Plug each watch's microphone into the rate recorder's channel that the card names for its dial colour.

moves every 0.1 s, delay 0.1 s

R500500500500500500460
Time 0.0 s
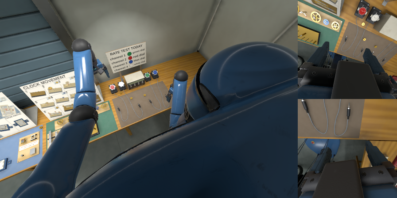C560 R546684361500600500580500560094e537651285 L424641366500600500580500560094e437605291

R492503501501502501460 L494500495503500502500
R479509503503506502460 L485500488506500505500
R465515504504508502500 L475500480509500507500
R455518505504508502460 L468499474512500508500
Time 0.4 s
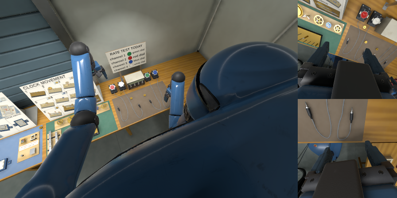C560 R537688362498600503584500554077e536651282 L417641362493599509580500560094e435614284

R451520506504509503470 L466499471511500508500
R450521507505510503500 L468499472508500507500
R452521507505509503500 L474500478505500504500
R455520507505509503500 L482500485502500502500
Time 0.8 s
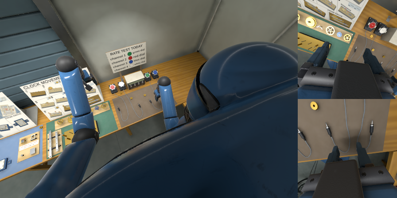C560 R516697365496599510591499542047e536651282 L404641350484596522580499560094e433627272

R462517507505508503500 L490500491
R472512505504507502500
R483506503503505502500
hold
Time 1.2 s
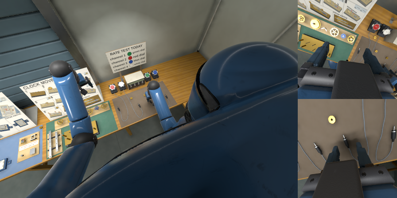C560 R503703367495599516595500532047e535651282 L401641347483596522580500560094e432628270

hold
hold
R500501500500499500481
R501507500500495500500
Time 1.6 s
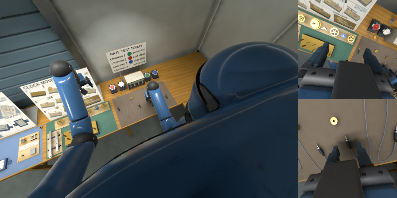C560 R503703367494598517595500532047e535651282 L401641348483596522580500560094e432628271

R502514500500490500500
R502518499500487500500
R501519499500488500500
R501516500500493500500
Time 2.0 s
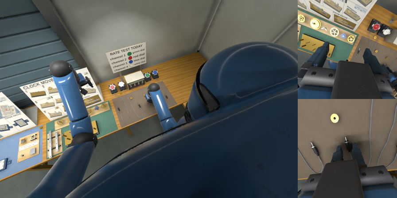C560 R503711366492598515588500548028e535651282 L401641348483596522580500560094e432628271

R501511500500497500500
R500505500
hold
R500501500500500500472
hold
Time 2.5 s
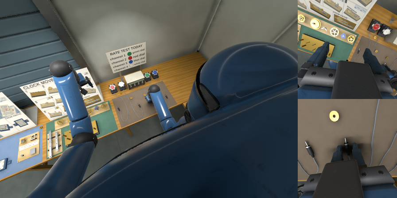C560 R503713367491598515587500550028e535651283 L401641348483596522580500560094e432628271

hold
hold
hold
hold
hold
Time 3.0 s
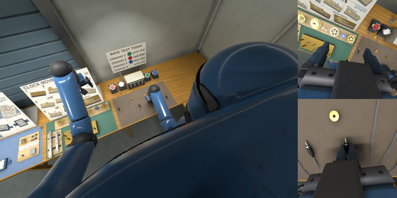C560 R504713367491599515587500550010e535651283 L401641348483596522580500560094e432628271

hold
R498489500
R496476501
R493463504500501500500
R488457507500502500500
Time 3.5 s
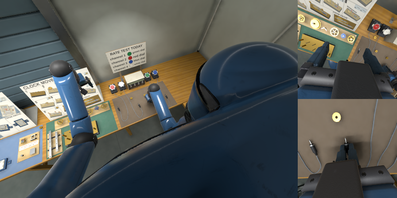C560 R502706367491598515587500550010e534651283 L401641348483596522580500560094e432628270

R476464513500502500500
R464476519500502500500
R458488522499503500500
R455497524499503500500
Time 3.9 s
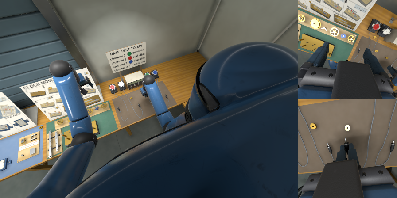C560 R490693374492598516588500547010e527649296 L401641348483596522580500560094e432628271

R454503524500502500500
R457508523501502500500
R465518521501502501500
R474525518500502501500
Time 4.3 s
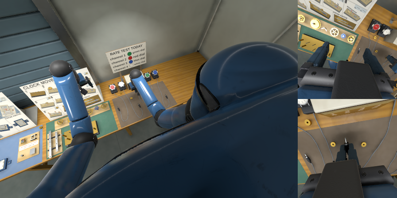C560 R471695384493599515590499543010e517643309 L402641348483596522580500560094e432628270

R485524514
R494518510501501501500
R499510505
hold
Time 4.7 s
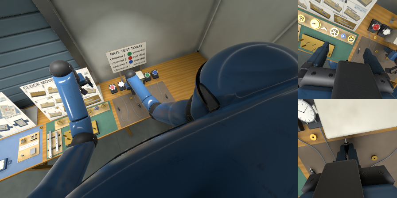C560 R465705389493599515591500541010e513640313 L401641347483596522580500560094e432628270

hold
hold
hold
R499500502
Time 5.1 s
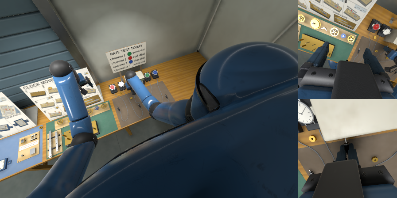C560 R465705390493598516591500541010e513640314 L401641348483596522580500560094e432628271

R498499504500499499500
R498499505
R498499504500500500500
R498500504
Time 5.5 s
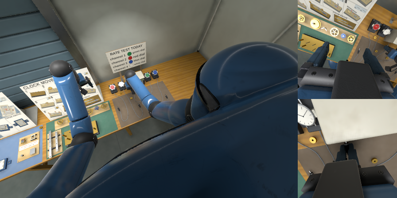C560 R464705391493599516591499542010e512639315 L401641348483596522580500560094e432628270

R498500505
R497499507
R496499509
R495499512
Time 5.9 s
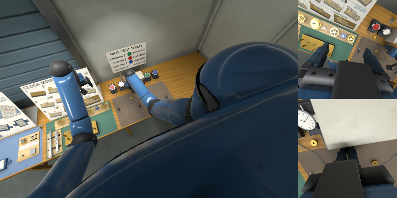C560 R463705393494599515591500542010e510637319 L401641348483596522580500560094e432628271

R494499512
R495499511
hold
R499500502
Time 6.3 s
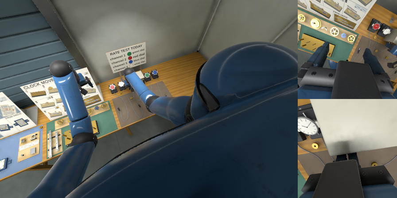C560 R462705396494599514591499542010e508635322 L401641348483596522580500560094e431628271

R501499498
R501499497
hold
hold
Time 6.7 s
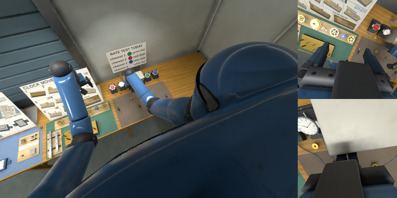C560 R463705394493599516591500542010e510637318 L402641347483596522580500560094e432628270

R500499499500500500518
R499500500
hold
hold
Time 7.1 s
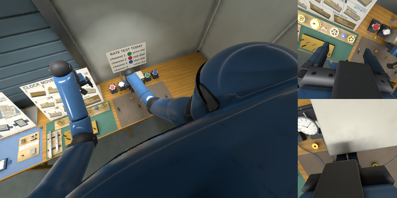C560 R462705395493599516591499542012e509636319 L401641348483596522580500560094e432628271

hold
hold
hold
hold
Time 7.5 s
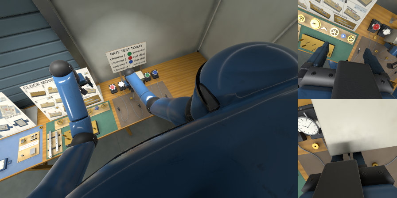C560 R462705395493599516591500542028e509636319 L401641348483596522580500560094e432628270

hold
hold
R501488498
R503478493
R509479480500498500500
